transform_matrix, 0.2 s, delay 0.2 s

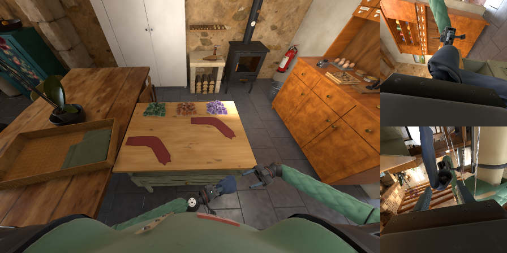R 369 -331 846, -32 95 0, -95 -32 0, 60. L 329 -205 871, 35 -94 0, 6 2 -100, 4. Base. Head 0 50. Camera 131 -6 1609, 64 0 -77, 0 -100 0
right matrix: -0.002 -0.949 -0.316 0.369 -0.003 -0.316 0.949 -0.331 -1.000 0.003 -0.002 0.846; gripper: 0.060
left matrix: -0.934 0.060 0.352 0.329 -0.351 0.023 -0.936 -0.205 -0.064 -0.998 -0.001 0.871; gripper: 0.004
base: 0.000 0.000 0.000
head: -0.002 0.872

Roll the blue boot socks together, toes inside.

left matrix: -0.737 0.581 0.344 0.330 -0.268 0.217 -0.939 -0.204 -0.620 -0.785 -0.004 0.870; gripper: 0.000
